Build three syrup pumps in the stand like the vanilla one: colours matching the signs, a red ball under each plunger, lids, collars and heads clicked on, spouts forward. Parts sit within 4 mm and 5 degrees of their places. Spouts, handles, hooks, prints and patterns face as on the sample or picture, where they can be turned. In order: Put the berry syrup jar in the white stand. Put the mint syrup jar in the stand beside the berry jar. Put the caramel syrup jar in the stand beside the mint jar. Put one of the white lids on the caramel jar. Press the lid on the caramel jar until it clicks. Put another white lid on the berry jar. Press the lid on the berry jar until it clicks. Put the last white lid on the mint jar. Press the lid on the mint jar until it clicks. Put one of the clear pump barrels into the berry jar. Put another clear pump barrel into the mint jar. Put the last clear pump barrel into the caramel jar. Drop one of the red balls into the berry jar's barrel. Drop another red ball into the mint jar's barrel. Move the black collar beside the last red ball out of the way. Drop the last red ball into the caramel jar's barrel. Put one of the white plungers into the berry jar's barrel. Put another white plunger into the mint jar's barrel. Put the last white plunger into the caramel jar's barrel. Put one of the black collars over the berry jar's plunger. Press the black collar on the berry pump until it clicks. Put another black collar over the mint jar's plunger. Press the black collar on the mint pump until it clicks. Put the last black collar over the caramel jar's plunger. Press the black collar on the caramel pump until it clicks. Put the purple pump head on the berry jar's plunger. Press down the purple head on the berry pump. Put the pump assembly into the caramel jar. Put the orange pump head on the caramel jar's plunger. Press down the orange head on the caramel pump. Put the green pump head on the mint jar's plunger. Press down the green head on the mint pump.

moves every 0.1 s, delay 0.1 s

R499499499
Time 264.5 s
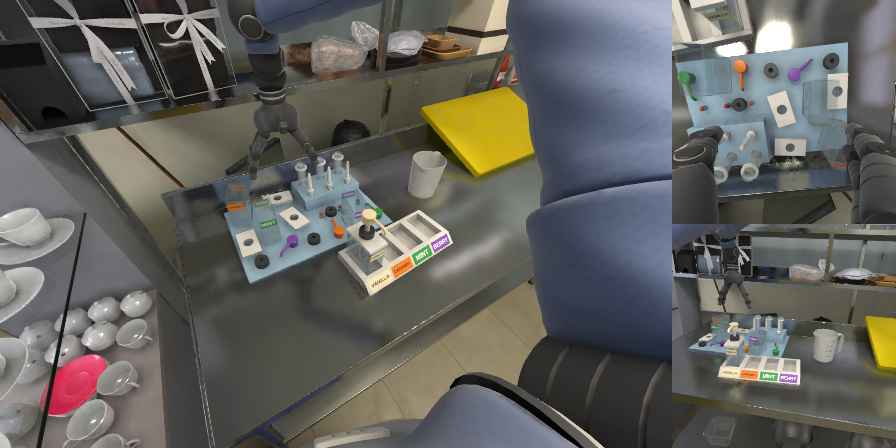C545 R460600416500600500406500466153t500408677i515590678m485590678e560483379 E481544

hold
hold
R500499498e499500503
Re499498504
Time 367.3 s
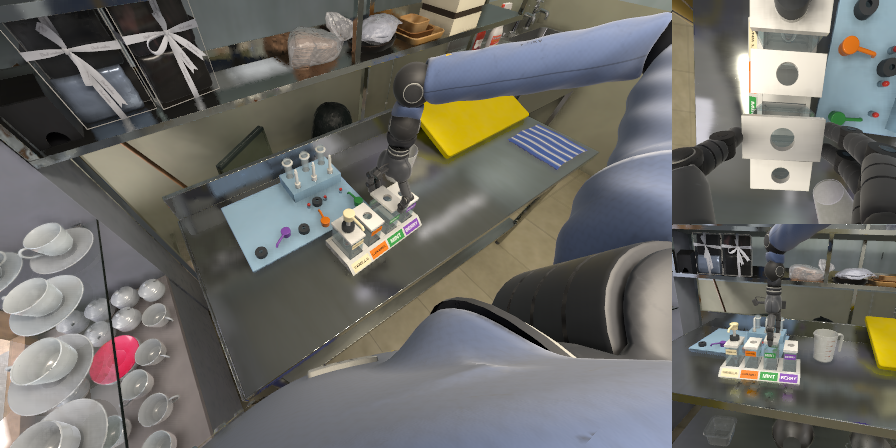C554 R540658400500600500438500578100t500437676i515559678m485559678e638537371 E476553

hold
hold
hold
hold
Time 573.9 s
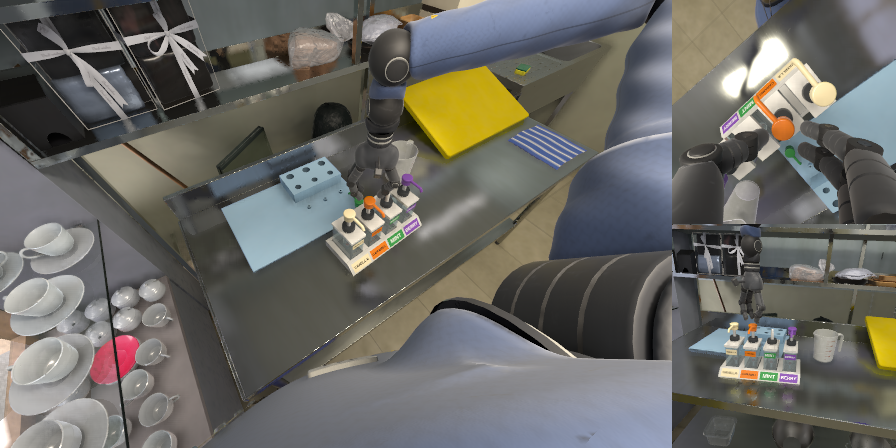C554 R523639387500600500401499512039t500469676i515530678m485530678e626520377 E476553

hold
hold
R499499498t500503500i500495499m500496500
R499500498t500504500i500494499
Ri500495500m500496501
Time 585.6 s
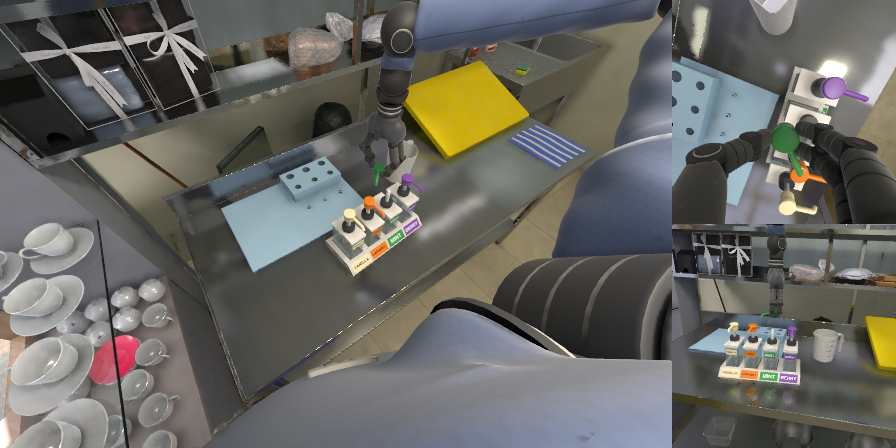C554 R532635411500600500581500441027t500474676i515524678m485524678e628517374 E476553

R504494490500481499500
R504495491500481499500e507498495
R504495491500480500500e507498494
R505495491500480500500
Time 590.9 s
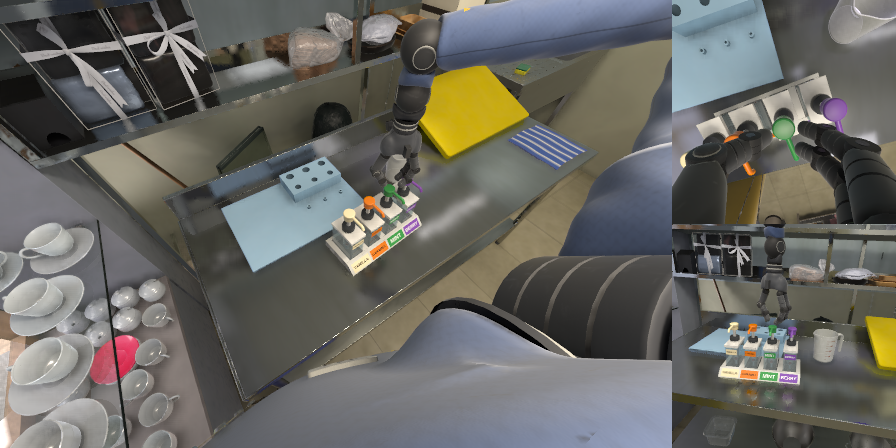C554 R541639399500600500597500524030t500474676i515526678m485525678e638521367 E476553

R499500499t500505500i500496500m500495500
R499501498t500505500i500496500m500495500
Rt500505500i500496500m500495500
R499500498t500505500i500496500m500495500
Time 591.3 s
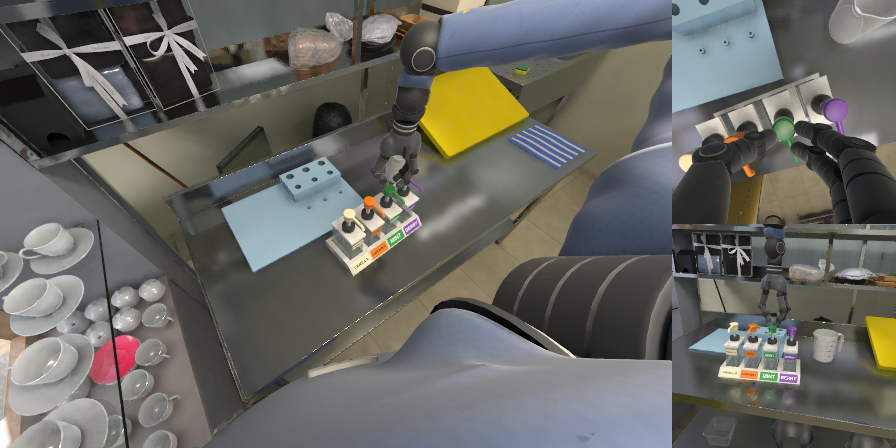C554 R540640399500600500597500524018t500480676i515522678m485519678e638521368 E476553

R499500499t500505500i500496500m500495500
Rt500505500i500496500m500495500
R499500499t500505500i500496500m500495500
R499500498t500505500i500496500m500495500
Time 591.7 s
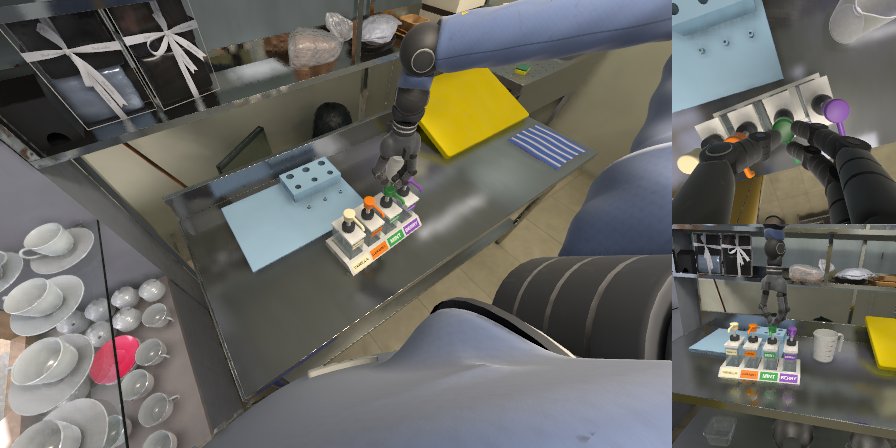C554 R540640400500600500597500524007t500486676i515517678m485513678e638521368 E476553

R500500498t500505500i500496500m500495500
R500500498i500496500m500495500
Ri500496500
R499500499i500496500
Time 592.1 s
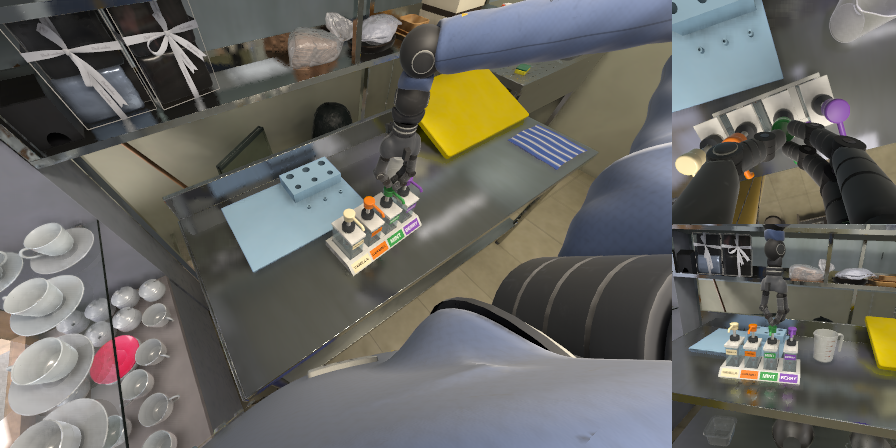C554 R541641399500600500597500524000t500491676i515513678m485508678e638522368 E476553

R499500499i500496500
R499501498i500496500
R499503498t500505498i500497499m500495498
R499506498t500513494i500492496m500489495
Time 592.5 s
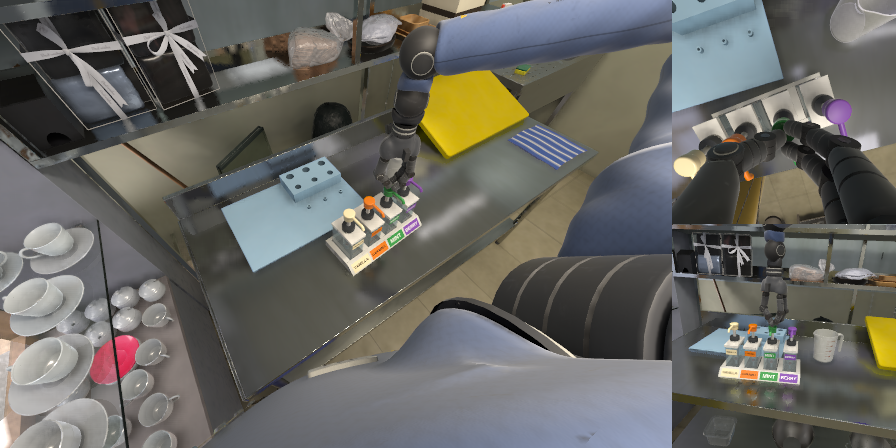C554 R541642399500600500597500524000t500492676i515508678m485507678e638522368 E476553

R499508499t500519491i500488494m500485493
R500510499t500521489i500486493m500483492
R501512498t500520489i500486493m500484492
R501514498t500519489
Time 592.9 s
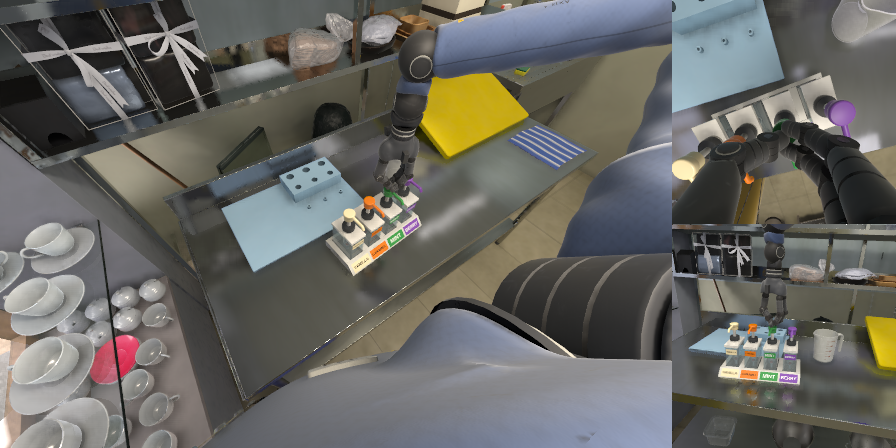C554 R540643400500600500597500525000t500496675i515506676m485504677e638523369 E476553

R501515499e499504502
hold
hold
hold
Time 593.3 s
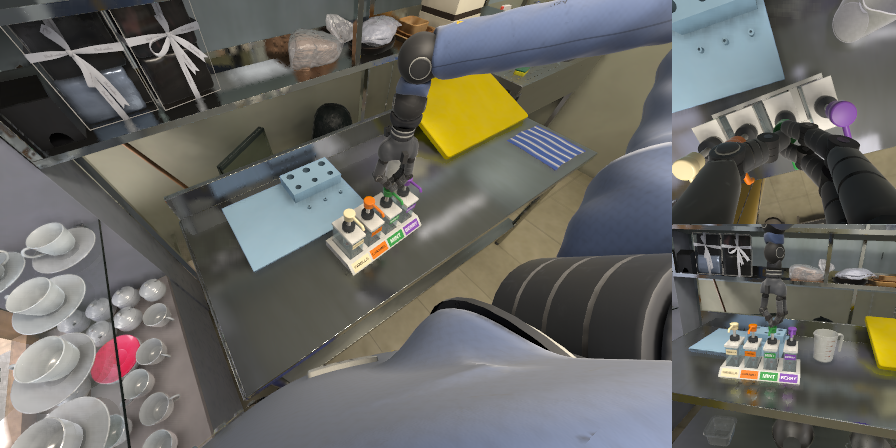C554 R540644401499600500597501525000t500497674i515505676m485504676e637522370 E476553

R502508498t500517491i500488495m500485494
R502500498t500505496i500499498m500497498
R502488497t500481502i500520502m500519502
R502475494t500470503i500529502m500529502
R502465490t500464503m500526502
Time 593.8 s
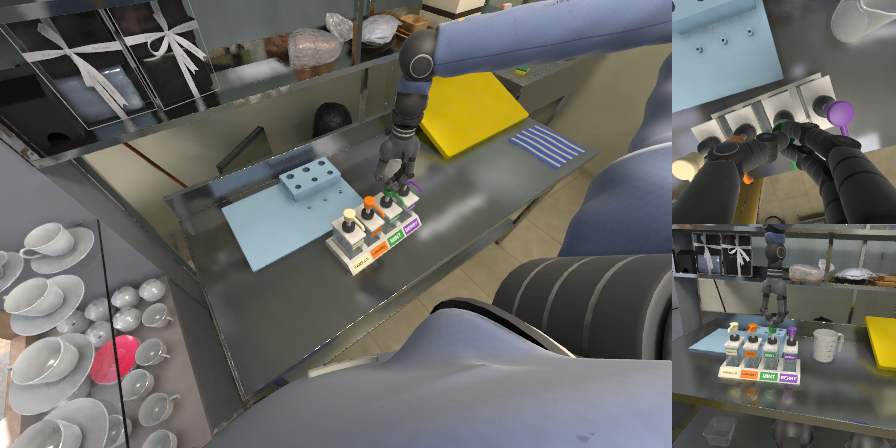C554 R541642400500600500597500524000t500494673i515508675m485507676e638522368 E476553

R503464486i500521501m500523501e510490488
R505468483e511492487
R507472481t500496500e513496486
R508476478e516500485
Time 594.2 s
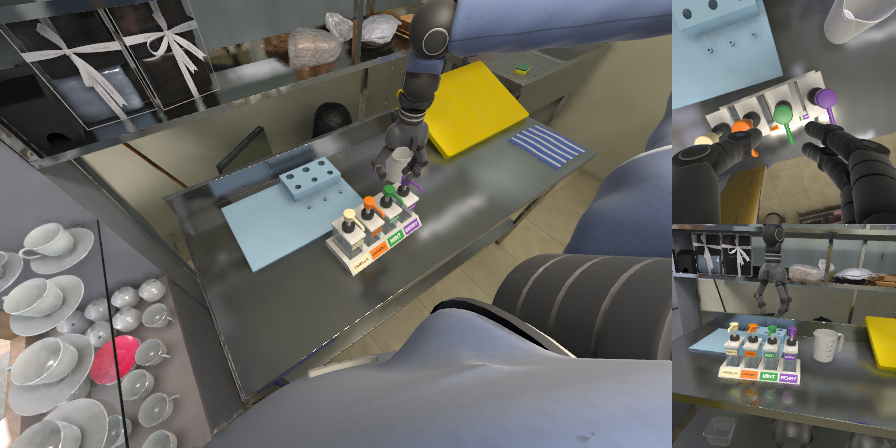C554 R542629395500600501597500524056t500459676i515538678m485537678e642518363 E476553

R508480478
R507487481
R504492487
R502496493
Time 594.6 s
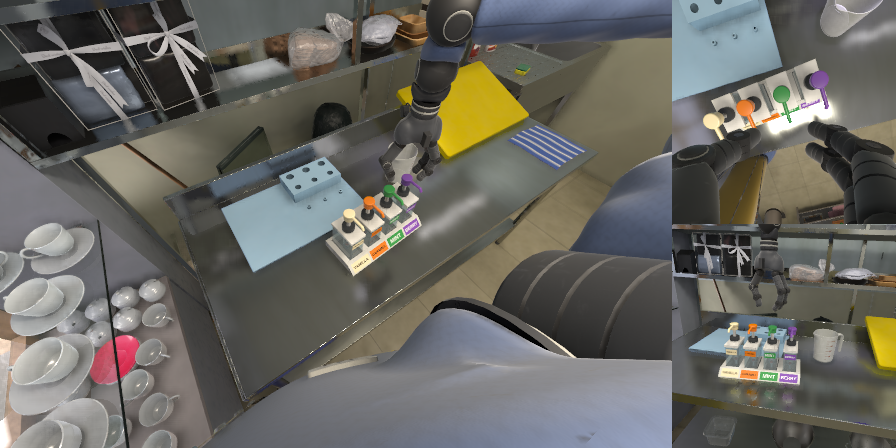C554 R546621387499600501597500524060t500458676i515540678m485540678e648518358 E476553

hold
R499499498
hold
hold
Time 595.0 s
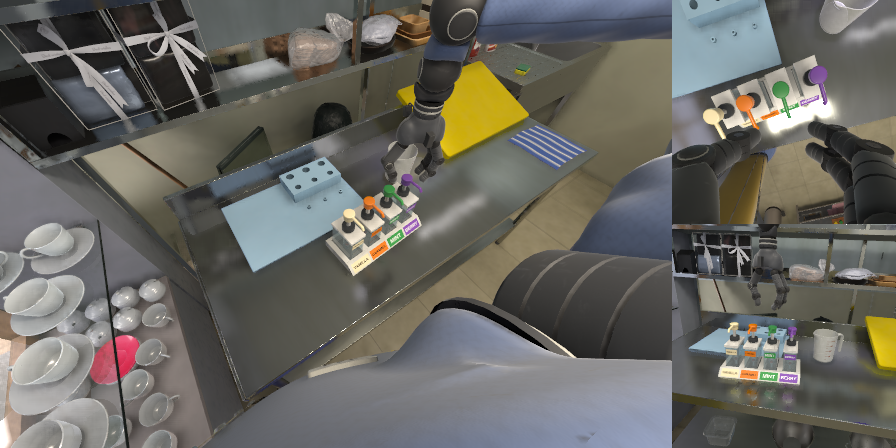C554 R546620386500600500597500524060t500458676i515540678m485540678e648518357 E476553

hold
hold
R497499503t500505500i500495500m500495500
R494501509
R489506519t500505500i500495500m500495500
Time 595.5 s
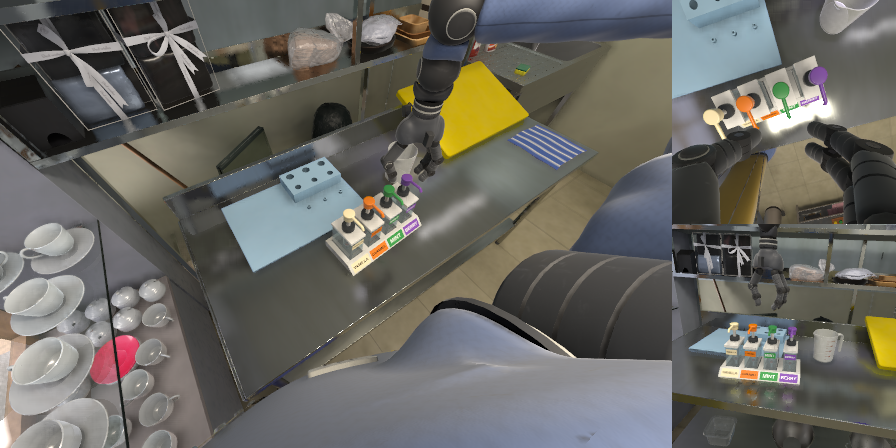C554 R546620387500600500597500524056t500460677i515538678m485539678e648518358 E476553

R487511526t500505500i500495500m500495500e484497514
R487517526t500506499i500496499m500495499e485499514
R490522520t500503500i500497500m500497500e489504512
R494524511t500507499i500495499m500494499
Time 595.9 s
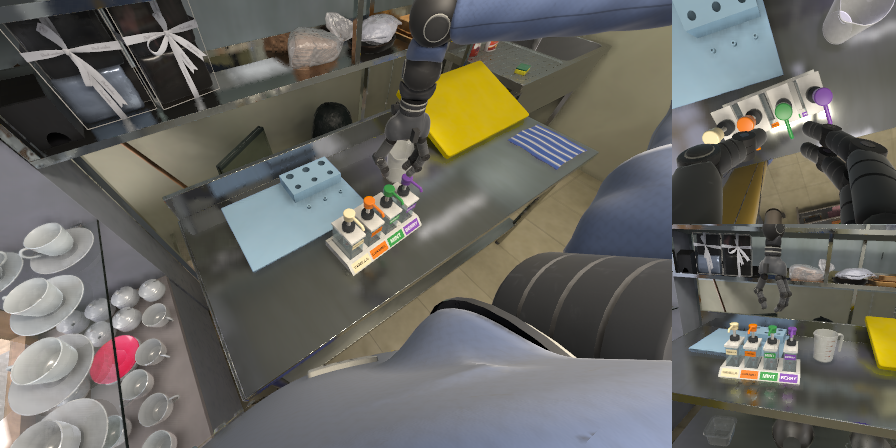C554 R541626397500600499597500524044t500467676i515533678m485533678e641516363 E476553

R498523504t500499500i500500501m500500501
R500517500m500501500
R500509498t500497501
R499503498m500501500
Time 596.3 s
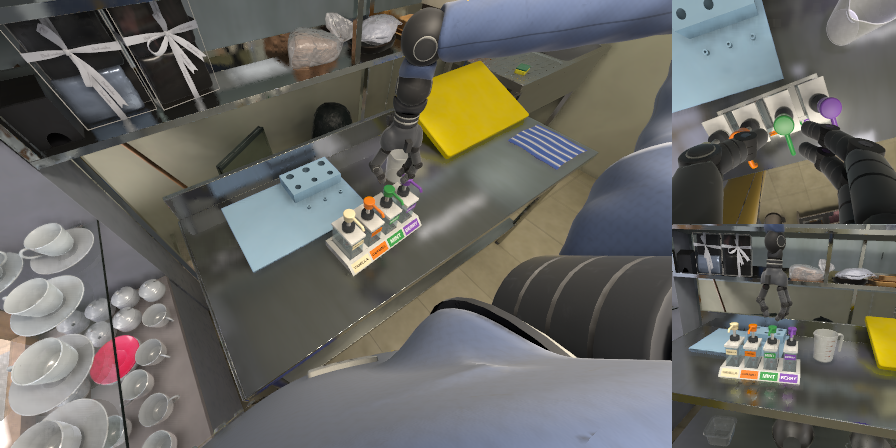C554 R540635400500600499597500524042t500467676i515532678m485532678e638519367 E476553

hold
R499499499
hold
hold
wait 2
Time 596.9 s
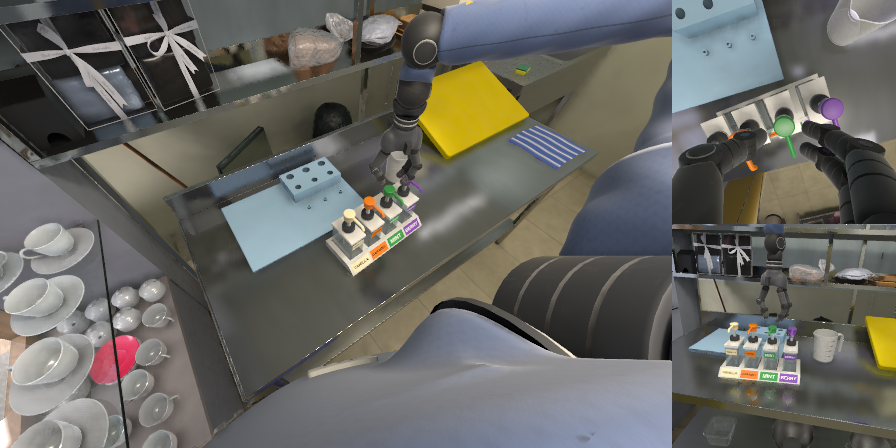C554 R540636400500600500597500524043t500467677i515532678m485532678e638520367 E476553

R499503498
R498508498
R498513499
R499515499
R499517499e500505502
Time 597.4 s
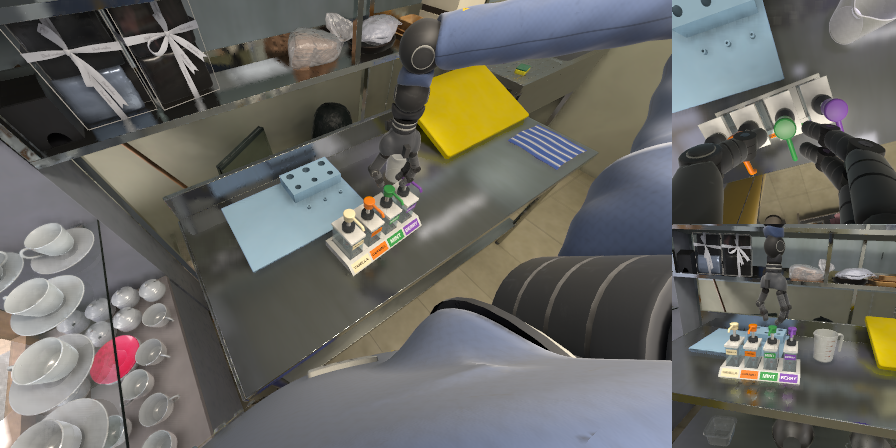C554 R540640400500600500597500524043t500467677i515532678m485532678e638521368 E476553

R499516498
R499512498
R499508498
hold
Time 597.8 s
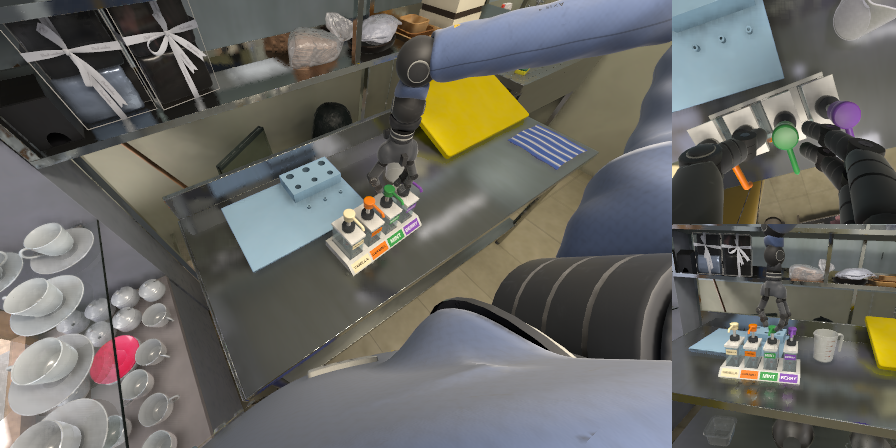C554 R540646400500600500597500524043t500467677i515532678m485532678e636523370 E476553

R500500498
hold
hold
R499498499t500505500i500495500m500496500
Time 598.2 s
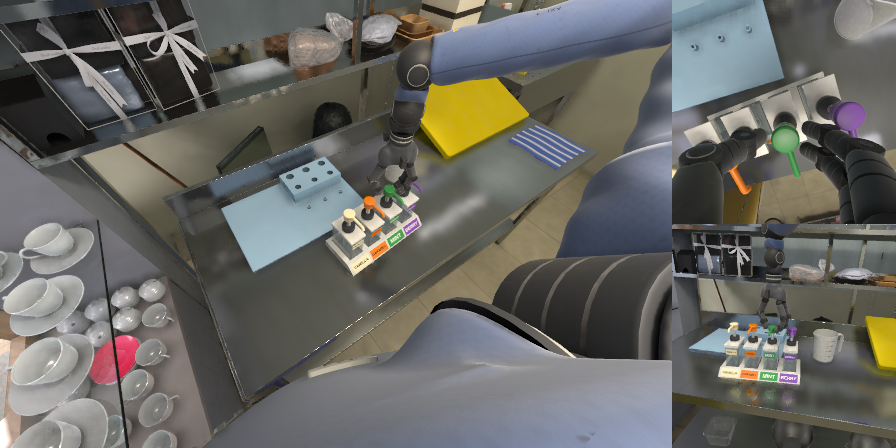C554 R540648399500600500597500524043t500467677i515532678m485532678e636523370 E476553

Rt500506500i500494500m500495500
Rt500506500m500495500
Rt500506500i500494500m500495500
Rt500506500i500494500m500495500
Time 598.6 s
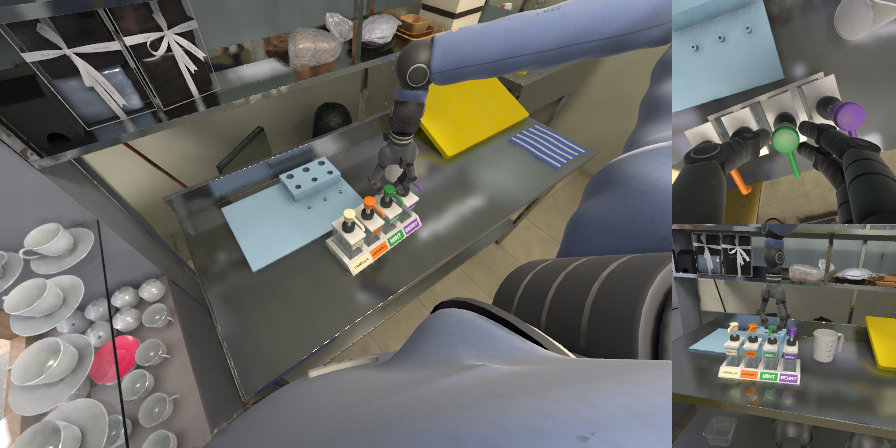C554 R540648400500600500597500524033t500472677i515527678m485528678e636523370 E476553

Rt500502500i500494500m500495500
Rt500503499i500498499m500499499
Rt500506498i500496498m500497499
Rt500510496i500495497m500495498
Rt500509497i500494498
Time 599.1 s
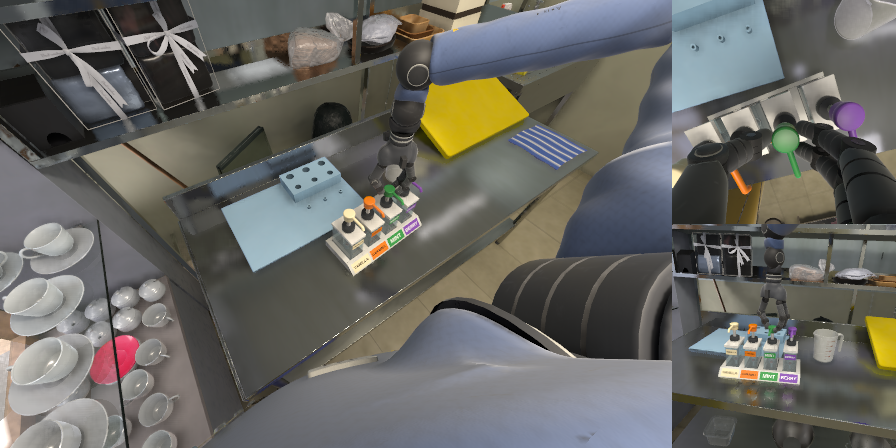C554 R540648400500600500597500524029t500474677i515525679m485526678e636523370 E476553

Rt500509497i500493498m500493498
hold
hold
R499498499500499500500
R499498499500497500500
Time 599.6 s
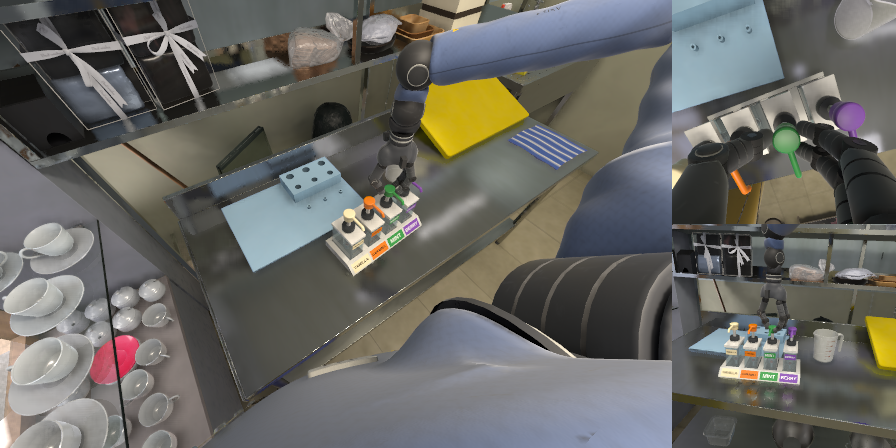C554 R540648400500600500597500524027t500475676i515525678m485526678e636523370 E476553

R498499499501496500500
R498499499501496500500
hold
hold
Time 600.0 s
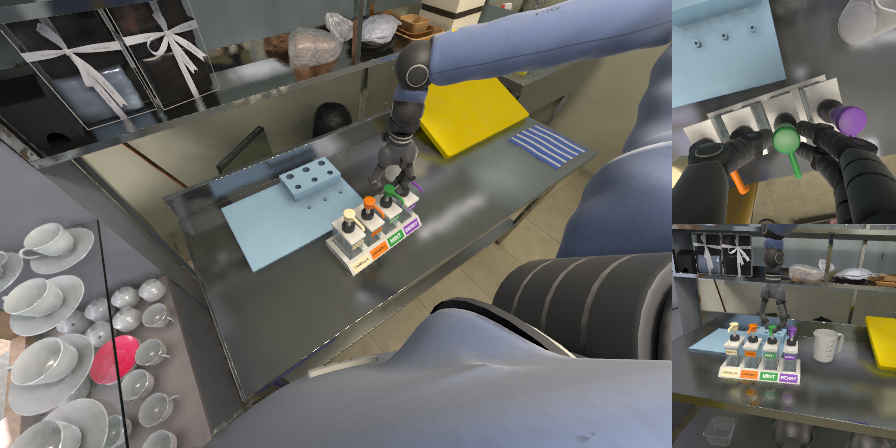C554 R539648400500600500596500529027t500475676i515525678m485525678e636523370 E476553

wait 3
R500498498t500504499i500496499m500497499
R500497498t500499500i500499500m500499500
Rt500498500i500502500m500502500
R499495499t500498500i500503500m500503500
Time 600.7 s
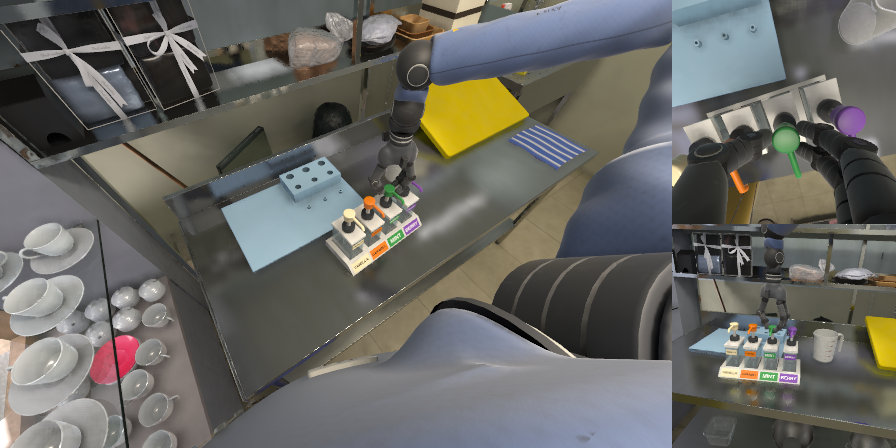C554 R540647400500600501596500529029t500474677i515525678m485526678e636523370 E476553

R499491499t500497500i500504500m500504500
R499486498t500494500i500506500m500506500
R499484498i500504500m500503500
R499486498
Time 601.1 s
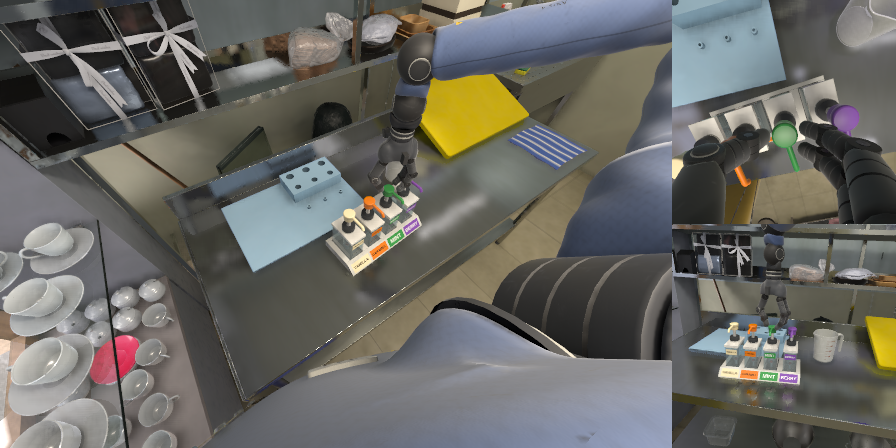C554 R540644400500600501596500529039t500469677i515530678m485531678e637522369 E476553

R499491499
hold
hold
hold
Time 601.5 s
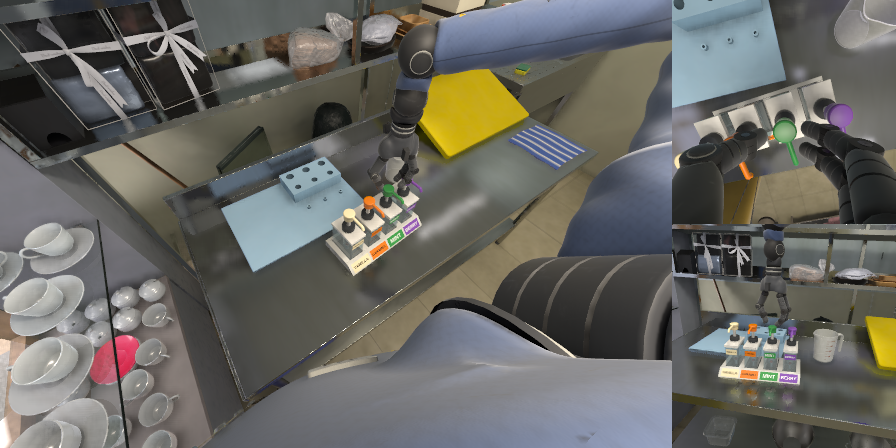C554 R540641400500600501596500529042t500467677i515531678m485531678e637521368 E476553

R499491498t500496500i500504500m500504500
R500483497t500491500i500509500m500509500
R500473496e505491493
R502468493e506489491
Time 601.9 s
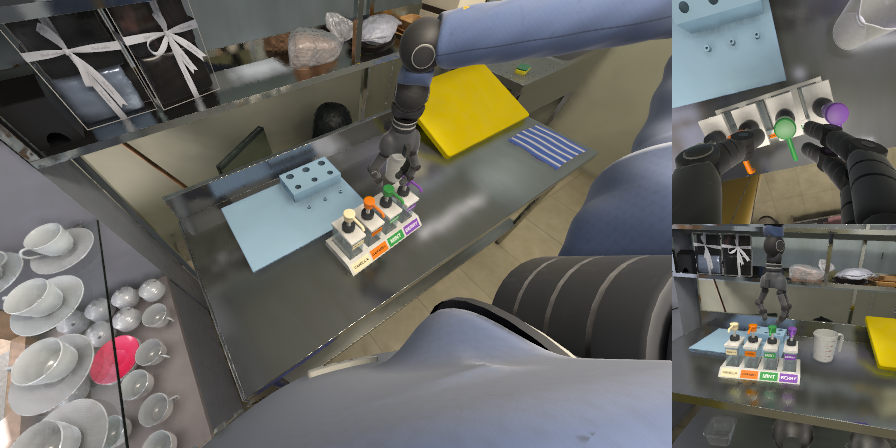C554 R540637399500600501596500529053t500462677i515536678m485537678e638521368 E476553

R503466489e510490488
R506469483
R508473478
R510477475
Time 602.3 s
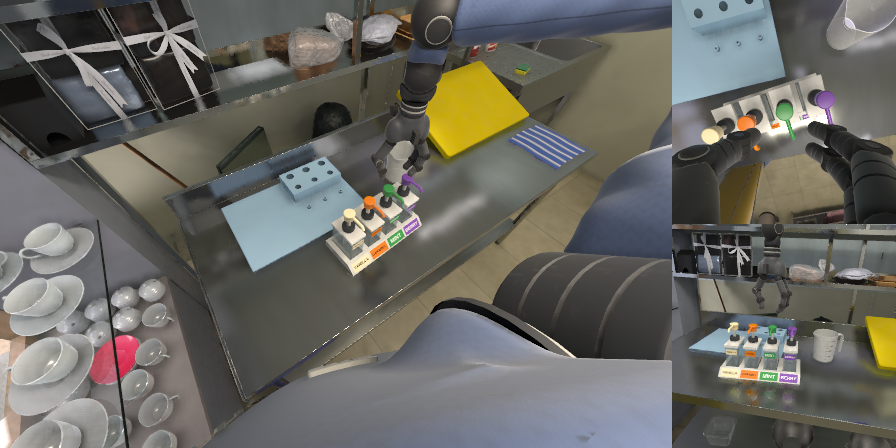C554 R542624395500600501596500529059t500458677i515540678m485540678e642516363 E476553

R510481472
R511485472
R508490477e513503487
R505493485e507500491
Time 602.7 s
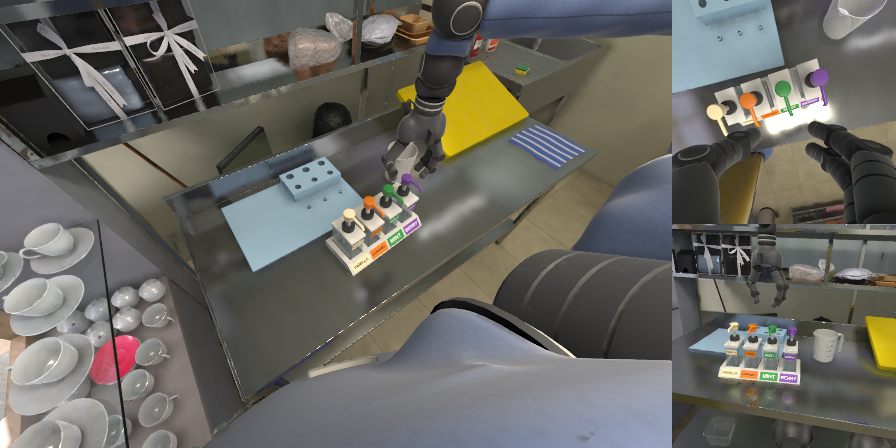C554 R546617384499600501596500529059t500458677i515540678m485540678e649518357 E476553

R501496492
R500498496
hold
hold
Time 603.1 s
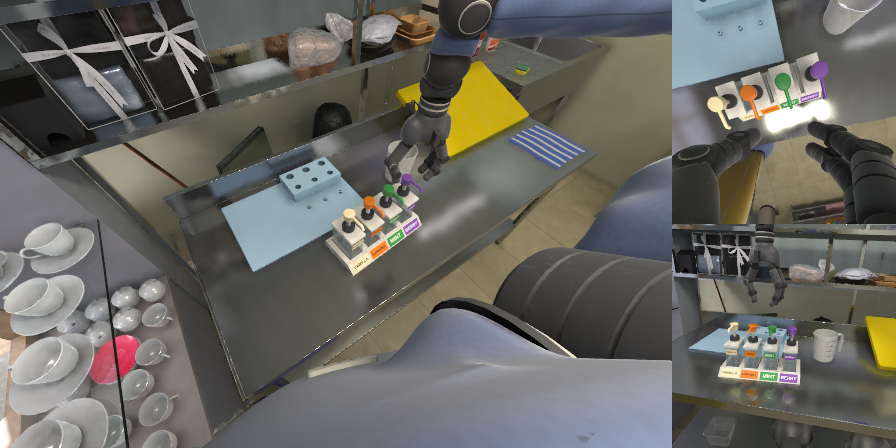C554 R547616382500600501596500529059t500458677i515540678m485540678e650517355 E476553

hold
hold
hold
hold
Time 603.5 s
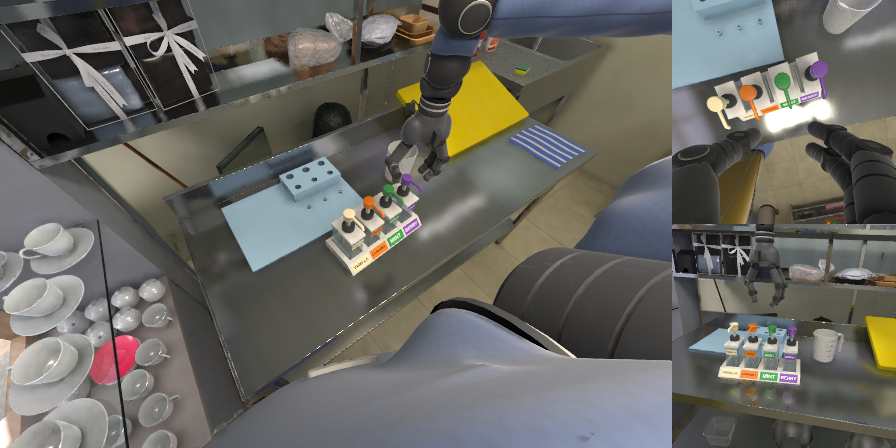C554 R548616382500600501596500529059t500458677i515540678m485540678e650517355 E476553

hold
hold
hold
hold
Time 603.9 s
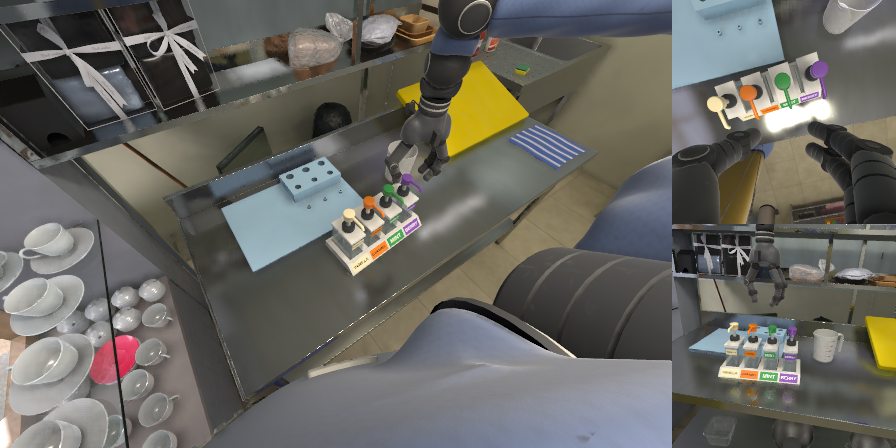C554 R548616382500600500596500529059t500458677i515540678m485540678e650517355 E476553

done
